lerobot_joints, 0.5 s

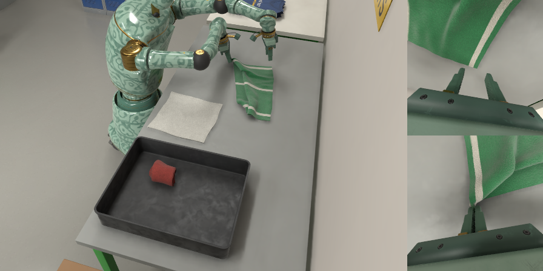R joints 113 -4 -86 90 -144 110 45, 539 113 31, 34 7 -94, 22 -98 0, 4. L joints 127 6 -108 40 -108 104 -160, 744 132 85, 16 6 -99, -36 93 0, 47. Torso joints 120. Base. Camera 815 -1437 1063, -18 67 -72, 96 27 1
{"right_j1.pos": 112.8, "right_j2.pos": -4.0, "right_j3.pos": -86.1, "right_j4.pos": 89.7, "right_j5.pos": -144.3, "right_j6.pos": 110.4, "right_j7.pos": 44.7, "right_grip.pos": 3, "left_j1.pos": 126.7, "left_j2.pos": 6.0, "left_j3.pos": -108.3, "left_j4.pos": 39.9, "left_j5.pos": -107.8, "left_j6.pos": 103.7, "left_j7.pos": -159.6, "left_grip.pos": 43, "t1.pos": 120.1, "forward.pos": 0.0, "left.pos": 0.0, "turn_left.pos": 0.0}

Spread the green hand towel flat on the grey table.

{"right_j1.pos": 112.8, "right_j2.pos": -3.9, "right_j3.pos": -86.0, "right_j4.pos": 89.8, "right_j5.pos": -144.3, "right_j6.pos": 110.4, "right_j7.pos": 44.7, "right_grip.pos": 3, "left_j1.pos": 122.2, "left_j2.pos": 7.6, "left_j3.pos": -107.0, "left_j4.pos": 41.5, "left_j5.pos": -108.0, "left_j6.pos": 97.3, "left_j7.pos": -155.9, "left_grip.pos": 43, "t1.pos": 120.0, "forward.pos": 0.0, "left.pos": 0.0, "turn_left.pos": 0.0}
